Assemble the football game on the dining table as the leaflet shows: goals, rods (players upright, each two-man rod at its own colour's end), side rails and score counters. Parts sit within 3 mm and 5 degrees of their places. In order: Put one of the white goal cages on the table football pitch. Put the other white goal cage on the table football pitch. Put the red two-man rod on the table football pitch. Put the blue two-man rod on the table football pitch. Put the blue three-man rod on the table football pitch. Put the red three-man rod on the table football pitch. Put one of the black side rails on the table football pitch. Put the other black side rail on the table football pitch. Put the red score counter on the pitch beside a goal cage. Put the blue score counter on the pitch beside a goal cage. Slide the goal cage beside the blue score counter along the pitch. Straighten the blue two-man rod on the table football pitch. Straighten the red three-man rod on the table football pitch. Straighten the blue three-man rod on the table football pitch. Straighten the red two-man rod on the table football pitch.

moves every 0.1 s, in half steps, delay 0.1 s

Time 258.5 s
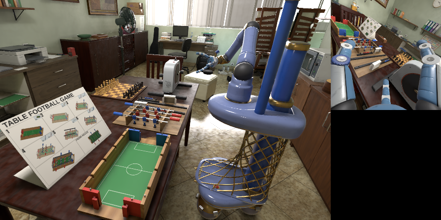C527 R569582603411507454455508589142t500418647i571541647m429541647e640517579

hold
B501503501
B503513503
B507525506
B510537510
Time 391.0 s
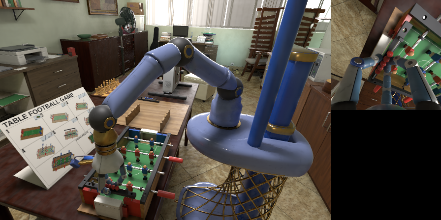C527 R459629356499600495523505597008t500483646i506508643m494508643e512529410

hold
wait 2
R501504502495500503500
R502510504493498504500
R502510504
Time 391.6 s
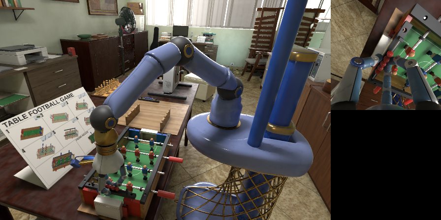C527 R459630356498600493523507597008t500483646i506508643m494508643e512529410

R500506500497500499500
R500506500
R500506500
R500506500
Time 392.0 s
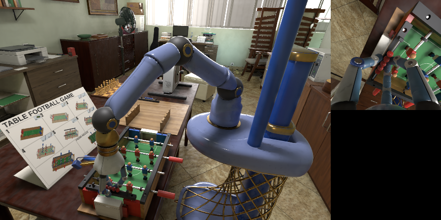C527 R459632357498600491523509597008t500483646i506508643m494508643e512528411

R500506500
R500506500
R500506500
R500506500
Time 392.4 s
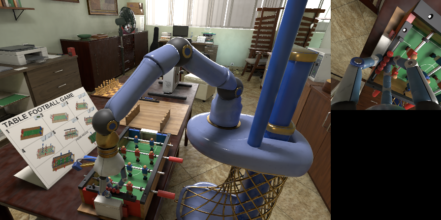C527 R459633356498600491523509597008t500483646i506508643m494508643e511529411

R501504502
hold
R500502500
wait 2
R500500500t500514492i492492493m508491493
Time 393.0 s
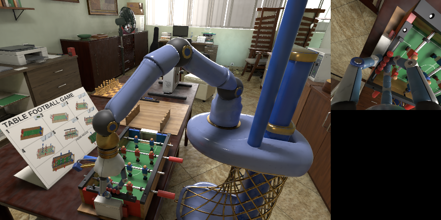C527 R459634356498600491523509597008t500483646i506508642m494508643e511530411

Rt500505497i501497499m499497499
Rt500494500i513504503m487504503
Rt500490501i517506504m483506504
Rt500490501i518506504m482506504
Rt500495500i509504502m491504502
Rt500499500i503501501m497501501
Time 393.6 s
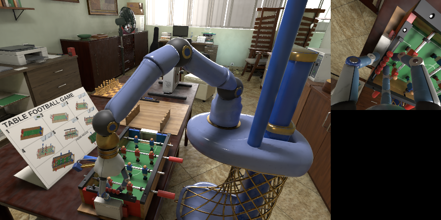C527 R459634356498600491523509597038t500473647i523513646m477513646e511530411

Ri499500500
Rm501500500 B500498500
B500496500
R501498502 B500494500
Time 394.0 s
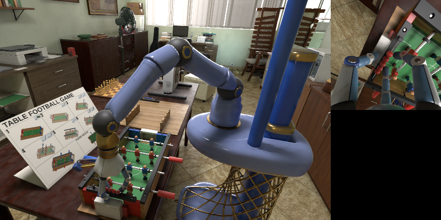C527 R459634357498600491523509597039t500473647i524514647m476514647e512530412

B500493500
B500492500
B500491500
Rt500503499 B500490500
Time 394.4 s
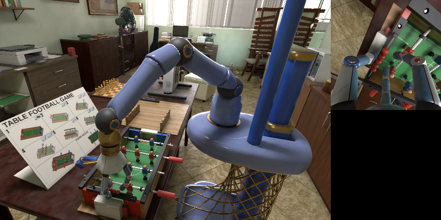C527 R460634360498600491523509597042t500468648i523514647m476514647e512530415

B500490500
Rt500510498 B500490500
Rt500514497 B500489499
Rt500519496 B500489499
